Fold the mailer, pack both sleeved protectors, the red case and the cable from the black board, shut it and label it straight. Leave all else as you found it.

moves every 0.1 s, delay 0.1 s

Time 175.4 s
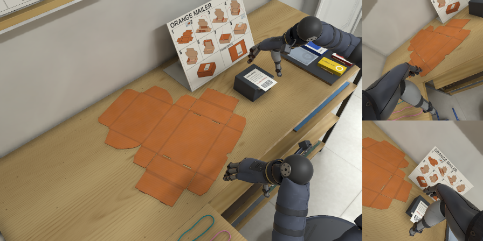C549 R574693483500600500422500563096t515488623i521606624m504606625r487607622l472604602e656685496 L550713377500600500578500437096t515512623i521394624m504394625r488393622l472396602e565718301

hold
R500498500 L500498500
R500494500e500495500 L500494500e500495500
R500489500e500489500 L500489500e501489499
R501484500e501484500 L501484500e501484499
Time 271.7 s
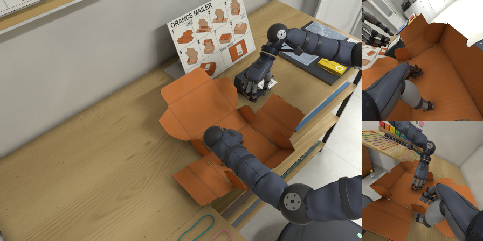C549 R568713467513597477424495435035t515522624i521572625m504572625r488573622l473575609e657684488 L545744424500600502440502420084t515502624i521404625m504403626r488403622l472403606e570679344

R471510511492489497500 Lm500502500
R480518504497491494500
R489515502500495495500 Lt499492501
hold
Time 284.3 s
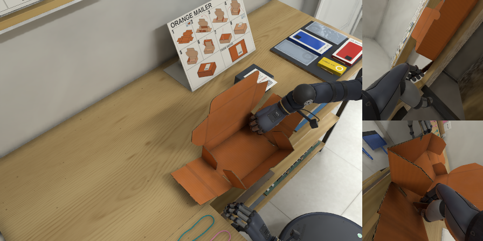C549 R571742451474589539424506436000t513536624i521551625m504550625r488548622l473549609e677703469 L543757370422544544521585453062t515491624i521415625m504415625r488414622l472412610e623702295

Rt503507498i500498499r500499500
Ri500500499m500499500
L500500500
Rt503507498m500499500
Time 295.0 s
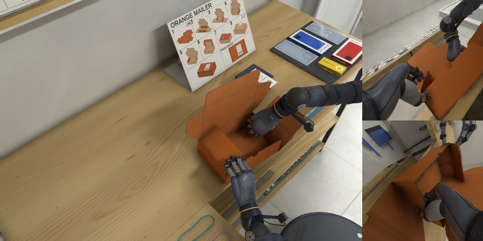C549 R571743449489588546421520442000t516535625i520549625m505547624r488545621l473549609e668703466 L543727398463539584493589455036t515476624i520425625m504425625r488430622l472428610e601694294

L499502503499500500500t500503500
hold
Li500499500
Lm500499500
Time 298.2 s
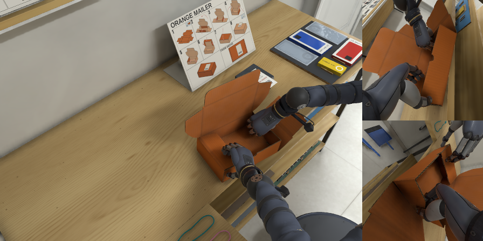C549 R571743449489588546421520442000t516536625i520550625m505547624r488545621l473549609e668703466 L541731405458584535481529406056t516489624i521417625m504418625r488423622l472421609e566659297

Lt499501500
hold
L497502501499501500500
L496503500495506501500t499501500i501499500m500499500r500497500l500497501
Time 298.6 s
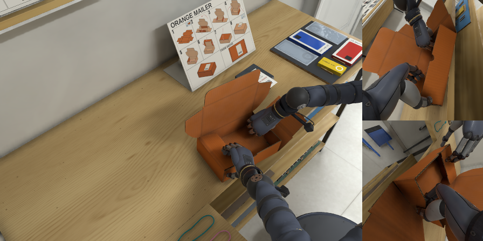C549 R571743449489588546421520442000t516536625i520550625m505547624r488545621l473549609e668703466 L541731405458584534481529406057t516490624i520417625m504418625r488423622l472421609e566658297

L494503497492511500500t499502500i501498500m500496500r500493500l501494501
L490501495493511494500t499503500i501498500m500495500r500491500l501494501
L488500495494509489500i500499500r500493500
L488500496495509488500i500501500l500496499
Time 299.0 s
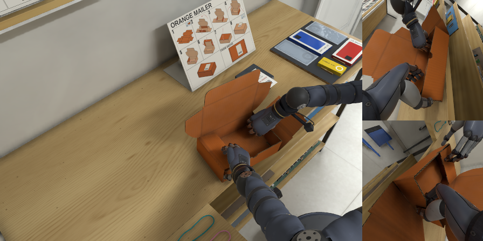C549 R571743449488588546421520442000t516536625i520550625m505547624r488545621l473549609e668703466 L539731403467589532469522408065t516493624i521412625m504414625r488415622l473414610e560648303

L490501498495510489500
L492501500495512492500i500502500
L495501503496515495500i500503500
L497502505497517498500m500502500
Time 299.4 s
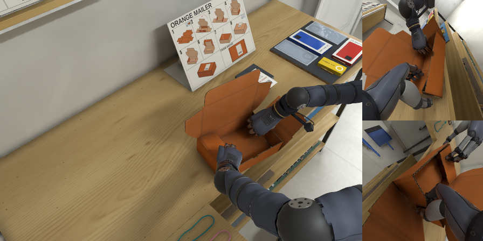C549 R571743449489588546421520442000t516536625i520550625m505547624r488545621l473549609e668703466 L537731402485594531457522413067t515493624i521412625m504412625r488413622l473411609e555638313

L498503506498517501500m500502500
L498503506499517502500e499505517
L499503506500517502500e499509517
L499504507500517503500e500509517
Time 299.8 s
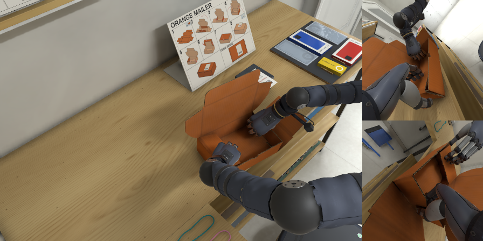C549 R571743449489588546421520442000t516536625i520550625m505547624r488545621l473549609e668703466 L537731404492594532435520426065t515493624i521413625m504414625r488413622l473411609e553638322

L499503507500516503500i501501501m500499500e501510514
L499503504500509501500
L499502502500503500500
hold
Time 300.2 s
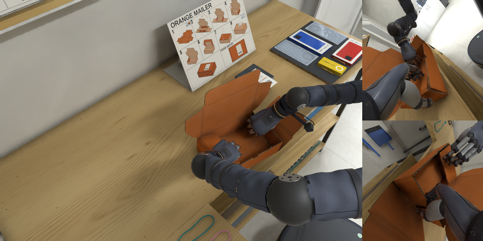C549 R571743449489588546421520442000t516536625i520550625m505547624r488545621l473549609e668703466 L536732406495594534423518439065t515493624i521414626m504413625r488413622l473411609e553642328

hold
R502507500t501522491i500492496m500498499
R502504500t503532485i499487493m500495497r501498499
R501502500i499486492 Li500500499
R501500500t503532485i499484492m500494497
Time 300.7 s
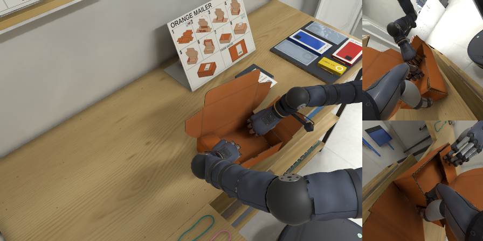C549 R571743449489588546421520442000t516537624i521551625m504547624r488545621l473549609e668703466 L536732406496594534423518439065t515493624i521414626m504413625r488413622l473411609e553642328

R500499500i500483492
hold
Rm502492496
R500500499
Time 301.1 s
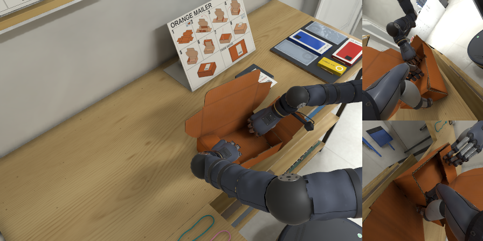C549 R571742449490588546421521442000t517538624i522552625m503547624r488544620l473549609e668703466 L536732406496594534423518439065t515493624i521413625m504413625r488413622l473411609e553642328

hold
R500499499
R500497499 Li500500501
Rt500530486i496482491m499493496
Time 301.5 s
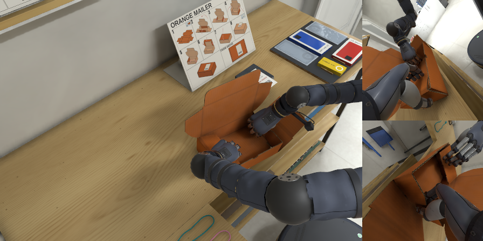C549 R571742449490588546421521442000t518538624i523552625m506547624r489544620l473549609e668703466 L536732406496594534423518439065t515493624i521414625m504413625r488413622l473411609e553642328

hold
R500500500
hold
Ri496482491m502492495
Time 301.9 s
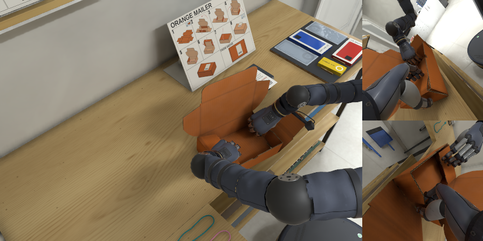C549 R571741449490589545421521442000t518538624i523551625m503547624r489544620l473549609e668703466 L536732406496594534423518439065t515493624i521413626m504413625r488413622l473411609e553642328

Rt499528487i496484493m502493496 L500501500500499500500
Rt498520492i497488495m501496497 L501501498500493500500
Rt497514495i498491496m500497498r500501500 L502500495500486499500
Rt496510497i498493497m500498499 L502500493500482499500i500501499
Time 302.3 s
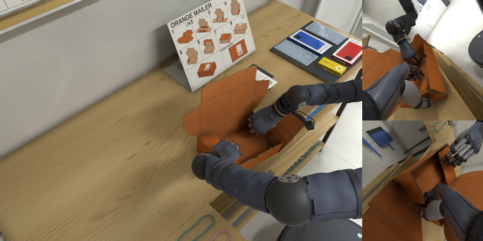C549 R571741449490589545421521442000t518538624i523552625m505547624r489544620l473549609e668703466 L537732406494594534425518436065t515493624i521413626m504413625r488413622l473411609e554642326

Rt496507498i499495498m500498499r499502501 L502500493500481499500
Rt497506498i499496499m500499500r499502501 L502499493501481500500
Rt498506498i500497499 L501499493503482500500
Rt498505498i500498499m499500500 L502500494504482501500
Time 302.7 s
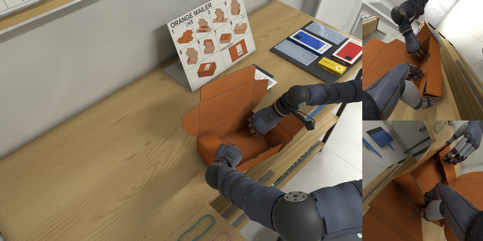C549 R571741449490589545421521442000t516536625i521552625m504548624r488546621l473549609e668703466 L537732403486594532446520418066t515493624i521412625m504412625r488413622l473411609e555640316

Rt499504499 L503501495504483503500m500501500
Ri500499500 L505501499503483505500i500502501
Rt499504499m501500500 L506501503502483506500
L507501508500483506500i500502501
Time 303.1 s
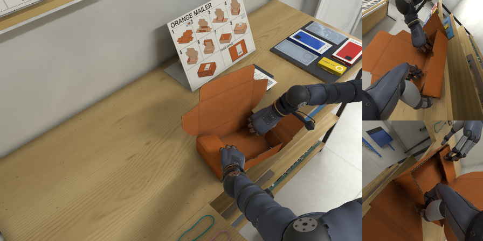C549 R571741449490588546421521442000t515535625i521552625m503548625r488546621l473549609e668703466 L538731401474591531469523408066t515493624i521413625m504413625r488413622l473411609e558643305

L506502511499483505500
Rt500503499 L504501509499489503500
hold
Ri500499499
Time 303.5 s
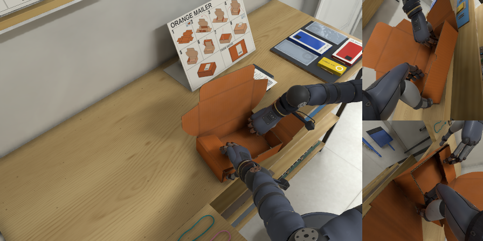C549 R571741449490588545421521442000t515535625i521552626m504549625r488546621l473549609e668703466 L541732404462589524489521403065t515493624i521414626m504413625r488413622l473411609e560648304

Li500499499
hold
hold
hold
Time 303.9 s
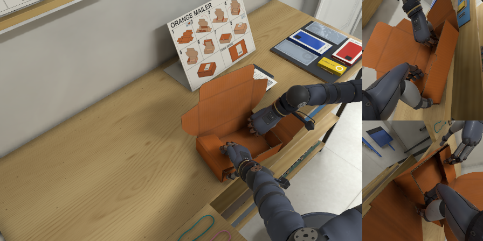C549 R571741449490588546421521442000t516535625i521552625m505549625r488546621l473549609e668703466 L540732404462589524489521403065t515493624i521414625m504413625r488413622l473411609e560648304

R500502500
R500503500
Li500500501
hold
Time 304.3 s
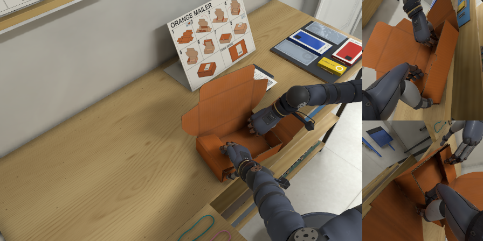C549 R571742449490588546421521442000t515535625i521552625m505549625r488546621l473549609e668703466 L540732404462589524489521403065t515493624i521413625m504413625r488413622l473411609e560648304

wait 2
Rt501506498i500497499
Rt502515495i499492497m500496498r500499500
Rt503526490i499486494m500493496r501498499
Rt504532485i498482492m500491495r501497498
R499504500
R499506500
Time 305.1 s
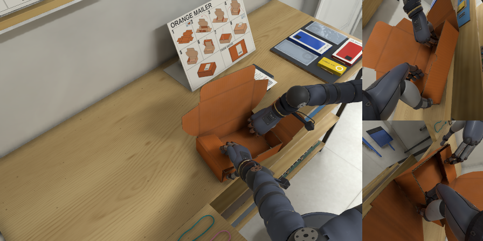C549 R571742449490588546421521442000t517537624i523551625m503547624r488545620l473549609e668703466 L541732404462589524489521403065t515493624i521413626m504413625r488413622l473411609e560648304

R500507500i497482491 L498500501505500498500i500499499
R500509501r500501500 L496498502509500496500
Ri498484492 L495499501508500497500
L495499502505501499500
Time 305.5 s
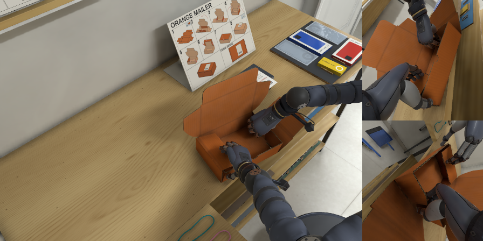C549 R571743449489588546421520442000t517537624i521550625m503546624r488544619l473549609e668703466 L540731405464588530490528405066t515494624i521413625m504413625r488413622l473411609e562653301

L496500504503501500500t499498500i500501500
L496500504503501500500
Li500501501
Lt499497500
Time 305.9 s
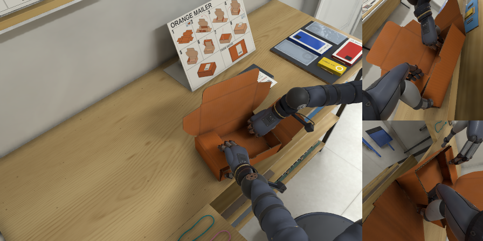C549 R571743449489588545421520442000t516537624i519550624m503546624r488544619l473549609e668703466 L539730406465587536489534407067t515495624i521413625m504413625r488413622l473411609e565657299

Lt499496500
Li500501500
hold
R500509502 L498497502499500499500t499495500
R500511502t503532485m502493495 L497493501498501499500
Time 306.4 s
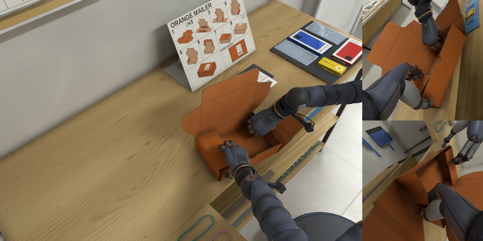C549 R571743449489588546421520442000t516537624i519550624m503546624r488544619l473549609e668703466 L539730406465586536488535407067t515495624i521413625m504413625r488413622l473411609e565658298

R501513502t503533484m502495497 L497494501499504501500t499495500
R501514503 L497497502500506504500
L497499503502508505500
R501514503 L497499503502508504500
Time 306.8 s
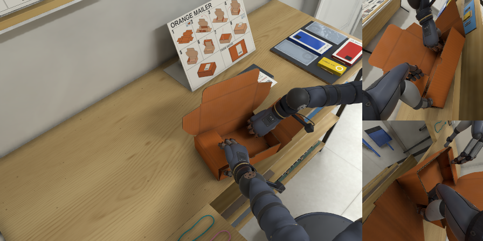C549 R571743448488588546421519442000t516537624i519549624m504546623r488545620l473549609e668703465 L539727406465586537483533407065t515493624i521413625m504413625r488413622l473411609e564654299

L497501502501505502500
hold
Lt498497500
hold
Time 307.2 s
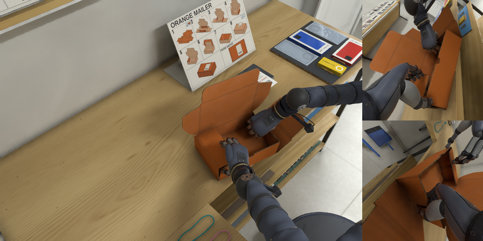C549 R571743448488588546421519442000t516536624i519549624m504546623r488545620l473549609e668703465 L538727406465584542475535410064t516492624i521413625m504413625r488413622l473411609e564656298

L498502503499500501500
L498505505493501504500t498498500i501500500
L498507507488501506500
R501513503 L497509508485499507500t498498500
R502511503 L497511507484495506500t498499500
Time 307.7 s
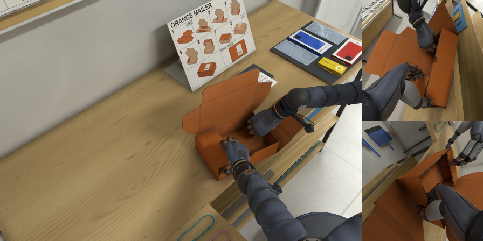C549 R571743448488588546421519442000t516536624i519549624m504546623r488545620l473549609e668703465 L538728407461585535473526407064t515492624i521413625m504413625r488413622l473411609e560650303

R501509503 L496511506484493505500
R501508503 L495510504485492504500
L495506502490494502500
hold
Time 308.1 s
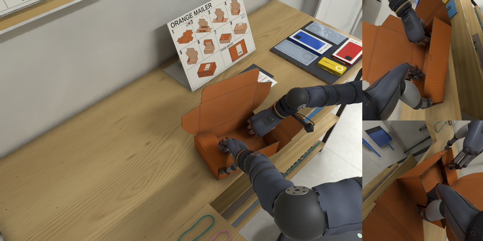C549 R571743448489588546421520442000t516537624i519550624m504546624r488545620l473549609e668703466 L538732408452587512480502402065t514493624i522413625m504413625r488413622l473411609e553636321

Li499501500
hold
hold
L498502500499500501500
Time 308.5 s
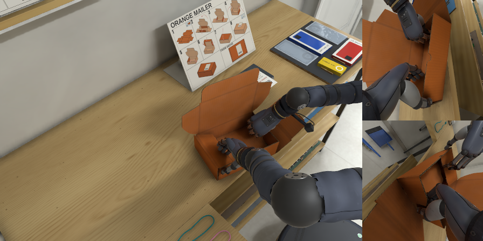C549 R571743449489588546421520442000t516537624i519550624m504547624r488545620l473549609e668703466 L537732408452587508482499402064t514492624i521412625m504413625r488413622l473411609e553634324

L499503498499500502500t500500501
L500503497499500502500i499503500
L500503497499500502500t501501500
Li500504500
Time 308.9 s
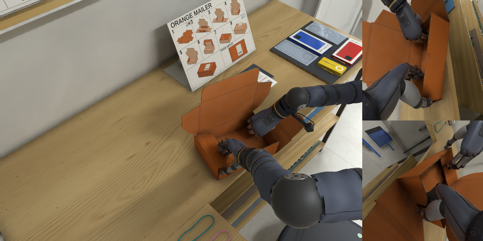C549 R571743449489588545421520442000t516537624i519550624m504547624r488545620l473549609e668703466 L537732407450586507482498402065t514492625i521411625m504413625r488413622l473411609e553634323

L499502500
Li501505500
L499502500499500500500
Li501506501
Lt500504500i501502501m500496500r500496500l500498500
